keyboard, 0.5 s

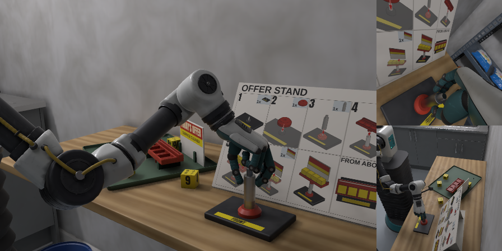R 122 325 790, -1 100 0, 97 1 -24, 25, tips 11 26 124, 24 66 125, 6 66 125, -10 43 56, -22 41 51. Base. Camera 424, -1 25 97, 100 4 0

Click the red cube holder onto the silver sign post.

> z13 thumb 3 -1 0 index -1 2 0 middle 0 3 0 ring 0 -1 7 little 0 -1 5
